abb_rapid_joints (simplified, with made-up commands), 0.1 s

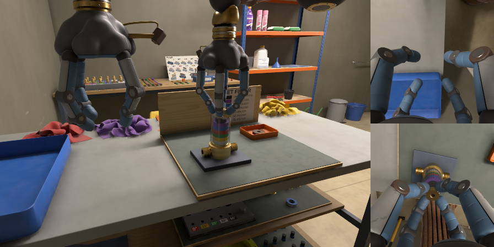R joints 19 93 -101 97 91 -78 -144, 646 44 175, 0 0 -100, -73 -68 0, 25, tips 0 -21 180, 23 0 180, 0 23 180, -22 0 180. L joints -41 80 86 112 -82 -97 -41, 622 357 214, 0 0 -100, -87 -49 0, 70, tips 0 45 179, 45 0 179, 0 -45 178, -44 0 179. Torso joints 399. Camera 202 439 331, 80 -50 -33, -53 -85 -2
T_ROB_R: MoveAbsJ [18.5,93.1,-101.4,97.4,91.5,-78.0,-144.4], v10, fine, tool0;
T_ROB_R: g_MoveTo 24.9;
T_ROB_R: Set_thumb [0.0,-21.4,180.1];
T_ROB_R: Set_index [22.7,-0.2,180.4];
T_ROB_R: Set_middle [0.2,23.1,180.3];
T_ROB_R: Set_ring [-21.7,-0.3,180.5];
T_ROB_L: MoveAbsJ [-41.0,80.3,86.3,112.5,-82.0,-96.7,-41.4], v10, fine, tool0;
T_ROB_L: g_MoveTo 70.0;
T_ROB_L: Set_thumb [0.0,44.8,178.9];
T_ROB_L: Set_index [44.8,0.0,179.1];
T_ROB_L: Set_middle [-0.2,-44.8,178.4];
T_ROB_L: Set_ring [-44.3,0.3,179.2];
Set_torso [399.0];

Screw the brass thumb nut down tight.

T_ROB_R: MoveAbsJ [18.4,93.1,-101.9,97.4,91.3,-77.6,-124.5], v20, fine, tool0;
T_ROB_R: g_MoveTo 8.6;
T_ROB_R: Set_thumb [0.0,-17.1,175.8];
T_ROB_R: Set_index [14.3,0.3,174.1];
T_ROB_R: Set_middle [-0.4,14.7,174.0];
T_ROB_R: Set_ring [-13.8,-0.3,174.6];
T_ROB_L: MoveAbsJ [-41.0,80.1,86.6,112.5,-81.7,-96.5,-41.4], v20, fine, tool0;
T_ROB_L: g_MoveTo 70.5;
T_ROB_L: Set_thumb [0.0,44.0,178.9];
T_ROB_L: Set_index [44.1,0.0,179.0];
T_ROB_L: Set_middle [-0.2,-45.3,178.4];
T_ROB_L: Set_ring [-44.1,0.3,179.2];
Set_torso [402.2];
